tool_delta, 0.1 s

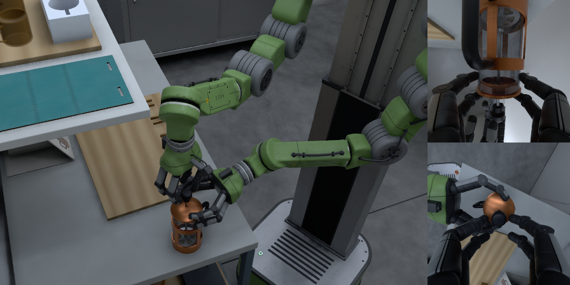R -39 860 733, 0 100 0, -67 1 -74, 34, tips 18 -25 147, 18 25 147, -18 25 146, -18 -25 147. L -22 921 721, -82 22 -53, 55 0 -84, 68, tips 18 42 146, 18 -42 147, -18 -34 146, -18 33 146. Base. Camera 1901, 3 69 72, 100 -4 0

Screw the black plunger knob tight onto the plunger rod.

R502508500499500445501t500499500i500500500m500501501r500500500 L500500500500500500485t500491500i500512499m500503500r500497500 B500500500
